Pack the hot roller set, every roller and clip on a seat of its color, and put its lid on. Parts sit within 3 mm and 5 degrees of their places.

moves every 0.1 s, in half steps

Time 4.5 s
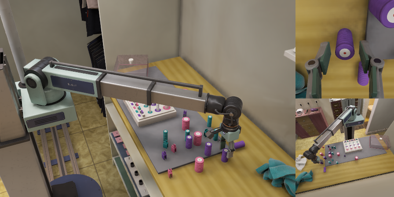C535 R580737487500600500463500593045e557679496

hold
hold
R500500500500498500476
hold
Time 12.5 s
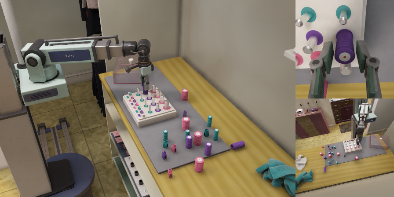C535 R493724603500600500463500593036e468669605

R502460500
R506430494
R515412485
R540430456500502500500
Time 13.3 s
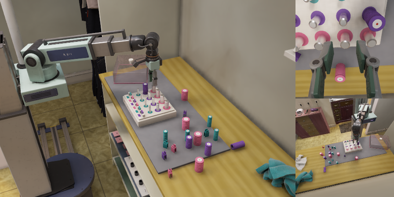C535 R505711590500600500466500594036e481658594

R599514392498510500500
R599514392498508500500
R599516394498508500500
R599516392500508498500
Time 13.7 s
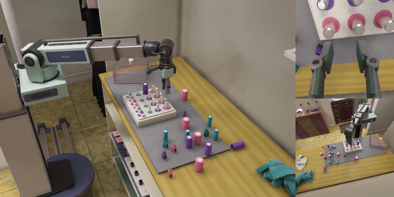C535 R520713575500600500471500596036e498659579

R599516394500510498500
R597516392500510498500
R597516394498510500500
R597516392498508500500
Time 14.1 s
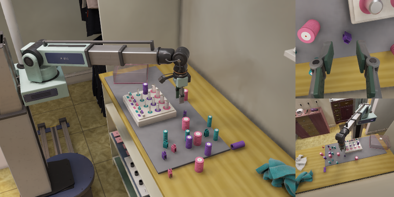C535 R538716557500600500476500597036e514661564

R599516394500508500500
R599514392500508500500
R599514394500510500500
R599514392498510500500
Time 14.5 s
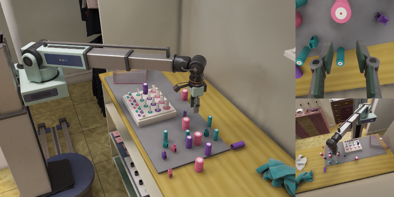C535 R554718540500600500481500598036e531663548

R597516394498510500500
R595516396500508498500
R589518404500508498500
R567526427
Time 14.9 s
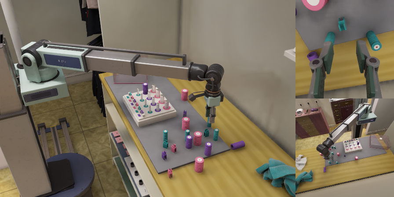C535 R570721524500600500486500599036e547665533

R544532454500504500500
R521528477
hold
hold
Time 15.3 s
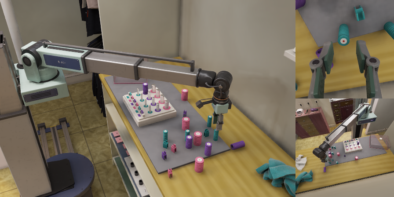C535 R575725518500600500487500599036e553669528

hold
hold
R500512500
R500526498
R500538498
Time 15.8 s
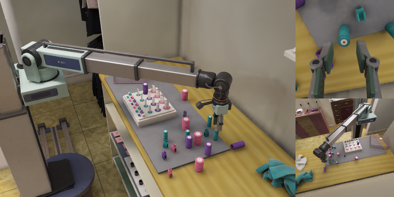C535 R575727518500600500487500599036e553671528

R500544498
R500542500
R500538500
R500526500
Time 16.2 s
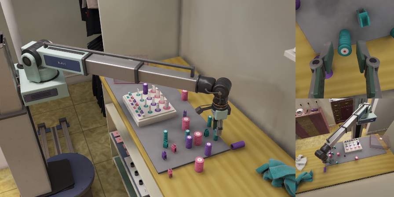C535 R575733518500600500487500599036e553677527

hold
hold
R500502500498500500477
R500500500
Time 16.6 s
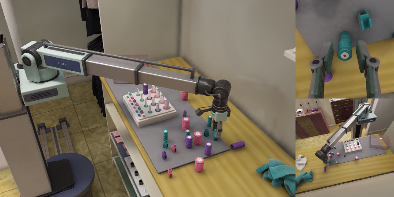C535 R575735518500600500487500599036e552678527

hold
hold
hold
hold
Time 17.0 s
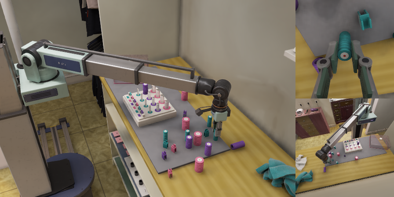C535 R576735518500600499487501599020e552678528

R500498500500500500492
R500484500
R500462500
R498430502
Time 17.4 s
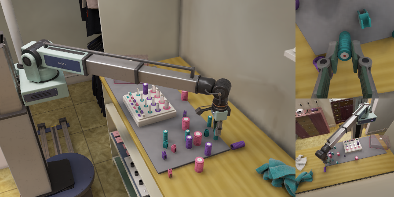C535 R576733518500600499487501599020e552676528

R492406508
R471402527500498500500
R444416551502496500500
R418442574500494500500
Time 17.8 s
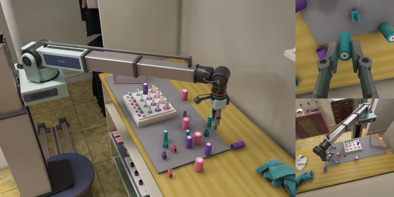C535 R572719521500600500487500599020e549664531

R404464588500492500500
R398478593500492500500
R395482595500492500500
R395484595502492500500
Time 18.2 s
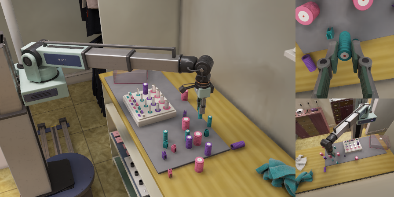C535 R556714535501600499482501598020e532659544

R395486595502492502500
R395486595502490502500
R395486597500490500500
R395486597500490500500
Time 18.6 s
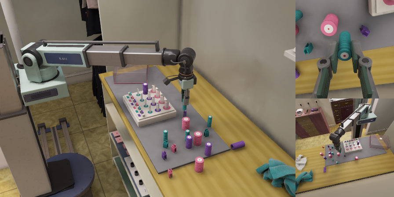C535 R539712550500600500477500597020e515657558

R395486595500492500500
R395486595500492500500
R395486595500492502500
R395486595500492500500
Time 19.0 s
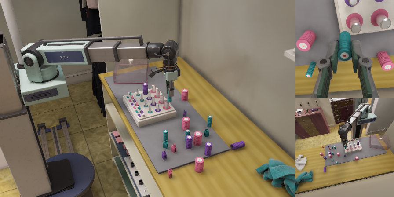C535 R522709565501600499473501596020e498656572

R395486597500492500500
R395486595502492500500
R395486597502490502500
R395486595502490502500
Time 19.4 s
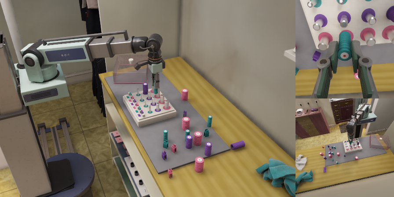C535 R505707580501600500469501595020e480654585

R395486595500490500500
R400490591500492500500
R408498584500494500500
R433516563
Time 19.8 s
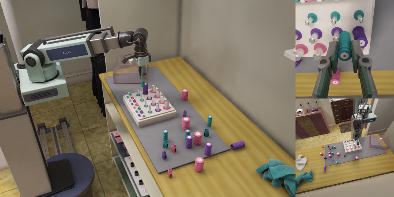C535 R488705594501600499464501593020e464653598

R458530538502496502500
R481528517
R494518506
R498506502500500500500
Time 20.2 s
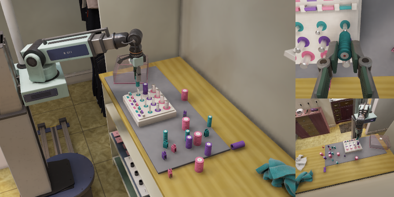C535 R483709599500600500462500593020e459657602

hold
hold
R500514500
R500528500
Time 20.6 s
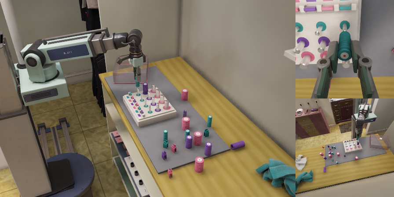C535 R483709599500600500463500593020e458657602

R500540500
R500546500
R500548500
R500550500
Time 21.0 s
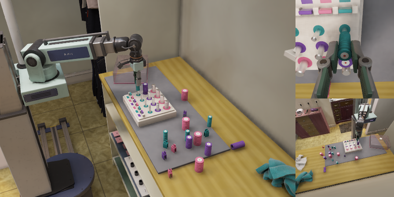C535 R483717599500600500463500593020e458663602

R500548500
R500544500
R500530500
hold
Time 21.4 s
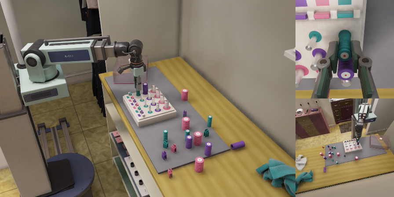C535 R483723599500600500463500593020e458669602

hold
hold
R500504500500500500510
R500504500500500500509
hold
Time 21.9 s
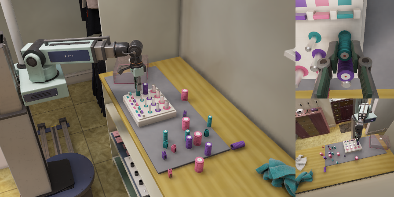C535 R483724599500600500463501593022e458669602

hold
hold
hold
R502488500
R500470500
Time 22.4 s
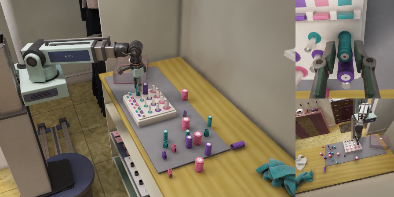C535 R483724599500600500463500593029e458669602

R504444496
R513418489
R534422468
R563452441
